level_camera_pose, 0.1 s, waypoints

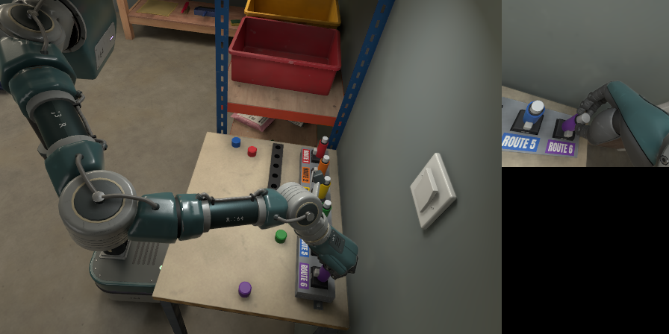R 226 655 299, 4 100 4, 92 -2 -38, 14, tips 15 31 125, 24 60 126, 6 60 125, -10 43 56, -22 42 51. Base. Camera 786, 5 75 66, 100 -7 0
R556664325504600504592498462014t500500500i500500500m500500500r500500500l500500500 B500500500

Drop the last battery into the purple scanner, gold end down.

R556664325504600504592498462020t500495499i499506499m500507501r500499501l501499501 B499500500
